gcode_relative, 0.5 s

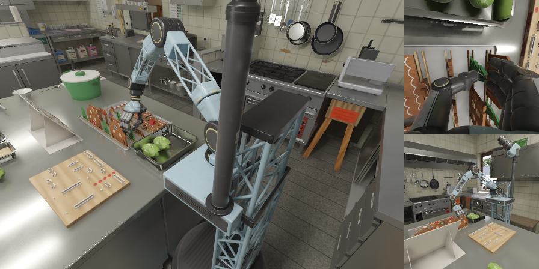R 744 -15 78, -17 35 -92, 4 94 35, 20, tips 0 4 166, 30 48 179, 0 48 179, -30 48 179. Base. Camera -263 559 794, 51 -64 -57, -77 -64 3

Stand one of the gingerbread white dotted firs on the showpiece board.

G91 G1 X-0.5 Y4.6 Z-7.1 A0.0 B0.0 C0.0 S20.7
